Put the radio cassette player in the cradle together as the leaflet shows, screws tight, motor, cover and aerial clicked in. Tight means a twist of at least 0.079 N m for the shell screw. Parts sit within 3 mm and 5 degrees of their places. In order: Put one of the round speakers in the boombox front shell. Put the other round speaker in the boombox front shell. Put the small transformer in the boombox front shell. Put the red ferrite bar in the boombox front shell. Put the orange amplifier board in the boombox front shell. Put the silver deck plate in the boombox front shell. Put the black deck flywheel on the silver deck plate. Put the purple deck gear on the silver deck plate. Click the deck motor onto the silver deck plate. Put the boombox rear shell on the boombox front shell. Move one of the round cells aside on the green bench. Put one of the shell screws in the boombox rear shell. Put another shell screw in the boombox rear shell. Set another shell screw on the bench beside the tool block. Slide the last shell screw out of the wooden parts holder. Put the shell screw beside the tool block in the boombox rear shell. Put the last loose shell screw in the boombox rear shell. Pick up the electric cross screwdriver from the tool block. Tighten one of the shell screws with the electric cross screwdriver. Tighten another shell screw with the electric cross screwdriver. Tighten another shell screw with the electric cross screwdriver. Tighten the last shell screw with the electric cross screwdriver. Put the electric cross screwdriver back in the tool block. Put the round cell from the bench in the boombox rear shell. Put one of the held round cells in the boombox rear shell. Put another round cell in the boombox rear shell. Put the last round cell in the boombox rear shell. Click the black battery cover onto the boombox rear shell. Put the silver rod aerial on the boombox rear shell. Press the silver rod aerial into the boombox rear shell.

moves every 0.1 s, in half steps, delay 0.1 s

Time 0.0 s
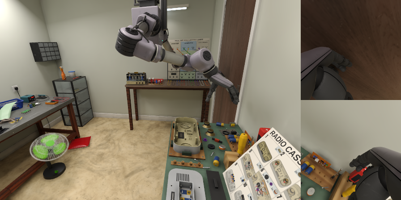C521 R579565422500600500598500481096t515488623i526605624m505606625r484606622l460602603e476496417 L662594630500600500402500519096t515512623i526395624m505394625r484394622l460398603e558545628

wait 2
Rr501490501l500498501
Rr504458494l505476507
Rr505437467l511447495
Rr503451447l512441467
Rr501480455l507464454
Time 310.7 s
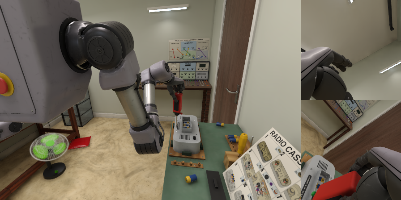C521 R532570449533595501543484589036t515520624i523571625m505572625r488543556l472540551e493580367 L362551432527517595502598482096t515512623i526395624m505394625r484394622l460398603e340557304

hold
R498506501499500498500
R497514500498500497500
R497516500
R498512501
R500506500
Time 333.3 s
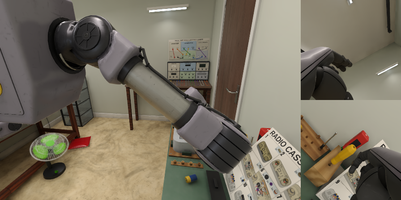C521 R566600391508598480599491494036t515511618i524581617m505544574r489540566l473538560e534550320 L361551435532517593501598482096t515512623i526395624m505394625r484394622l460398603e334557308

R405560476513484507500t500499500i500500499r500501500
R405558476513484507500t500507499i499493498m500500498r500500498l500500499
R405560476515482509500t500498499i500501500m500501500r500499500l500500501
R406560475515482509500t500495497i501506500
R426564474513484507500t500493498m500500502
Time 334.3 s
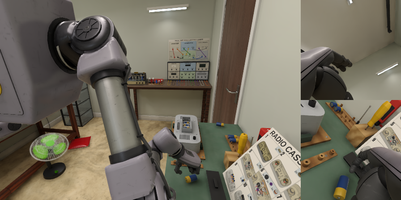C521 R537634379500600500598500518038t516511615i524582616m505543574r489540566l473538560e495565297 L361551435532517593501598482096t515512623i526395624m505394625r484394622l460398603e334557308

R515514496
R506506498
hold
hold
hold
R498506501500502500500
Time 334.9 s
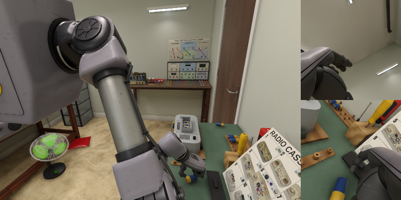C521 R539635378500600500598500518038t516511615i524582616m505543574r489540566l473538560e497564297 L361551435532517593501598482096t515512623i526395624m505394625r484394622l460398603e334557308

R497516502500504500500
R497522502
R498524501
R500520500
R500514500
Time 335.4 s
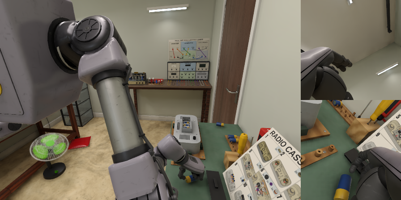C521 R538640379500600500599500516038t516511615i524582616m505543574r489540566l473538560e494567299 L361551435532517593501598482096t515512623i526395624m505394625r484394622l460398603e334557308

hold
R500502500
hold
Rt500503495i500496495
Rt500507493i500493493
Rt500509494i500495495
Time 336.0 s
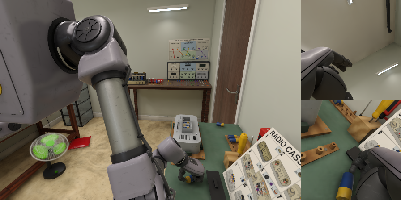C521 R538641379500600500599500516034t516513612i524579613m505543574r489540566l473538560e493567299 L361551435532517593501598482096t515512623i526395624m505394625r484394622l460398603e334557308

Rt500504497i500496498
Rt500499500i500499500
Rt500501500i500496499m500500498r500501499l500500499
Rt501505500i500494498m500500497r500500497l500500497
Rm500500497r500500497
Rt501507499i500493499m500500497r500500497l500500497
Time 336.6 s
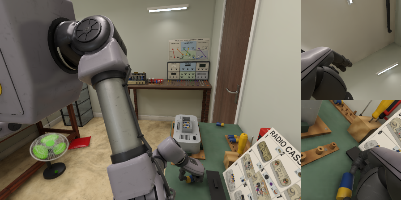C521 R539641379500600500599500516027t515517609i523575609m505543572r489540564l473538558e493567299 L361551435532517593501598482096t515512623i526395624m505394625r484394622l460398603e334557308

Rt500505499i499495499m500500497r500500497
Rm500500497r500500497l500500498
Ri500496499m500500497r500501498l500501498
hold
R500496500
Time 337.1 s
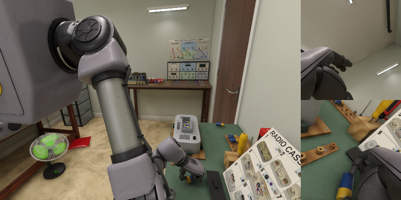C521 R539641379500600500599500516026t515518608i523574609m505544567r488541559l473538554e493567299 L361551435532517593501598482096t515512623i526395624m505394625r484394622l460398603e334557308

R500486500
R500474500
R501464502t501506499i499494499m500501499r500501499l500501499
R501450504
R502430506t501507499i499493498m500501498r500501498l500501498
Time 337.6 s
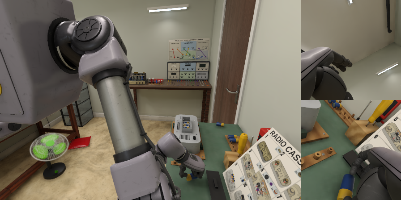C521 R539635379500600500599500516026t515518609i523574610m505544566r488542559l473539553e496565298 L361551435532517593501598482096t515512623i526395624m505394625r484394622l460398603e334557308

R503410513
R503400520m500500497r500501498
R504410540498504501500
R508432568498512501500
R512460593500518500500
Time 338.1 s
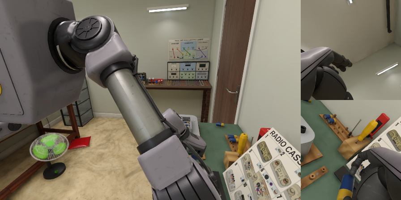C521 R540611388500600500599500512026t515518609i523574610m505545563r488543556l472540552e511561302 L361551435532517593501598482096t515512623i526395624m505394625r484394622l460398603e334557308

R514482604500518500500
R515494608500518500500
R513498610500518500500
R512498608499518498500
R513498610499518498500
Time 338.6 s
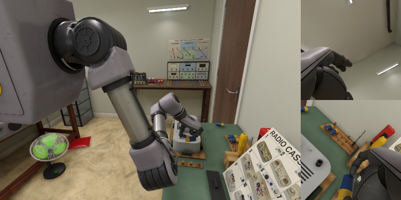C521 R544609415499600500600501495026t515518609i523574610m505545563r488543556l472540552e498580340 L361551435532517593501598482096t515512623i526395624m505394625r484394622l460398603e334557308

R515498608502518499500
R515498608502518499500
R515498606502518499500
R513496607502518499500
R514496604500520497500
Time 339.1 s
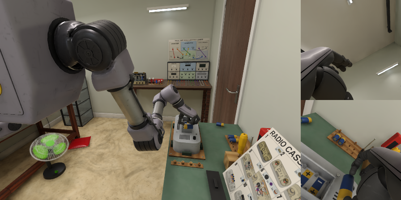C521 R548608444499600500598501479026t515518609i523574610m505545563r488543556l472540552e492576375 L361551435532516593501598482096t515512623i526395624m505394625r484394622l460398603e334557308

R514496601500522497500
R512498590500518500500
R510500571
R506504546
R502514519502500499500
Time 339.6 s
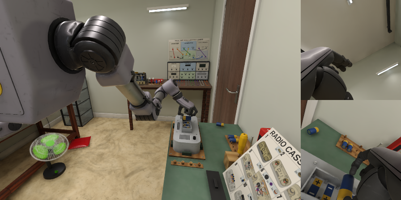C521 R551608465500600499594500467026t515518609i523574610m505545563r488543556l472540552e492564398 L361551435532516593501598482096t515512623i526395624m505394625r484394622l460398603e334557308

R501516504
hold
hold
hold
hold
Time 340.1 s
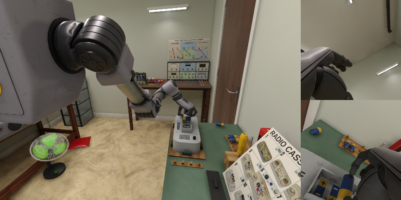C521 R551610466500600500594500467026t515518609i523574610m505545563r488543556l472540552e491562400 L361551435532517593501598482096t515512623i526395624m505394625r484394622l460398603e334557308

R501506502
R502512506
R501516507501502502500
R501518504
R500522500500500500500
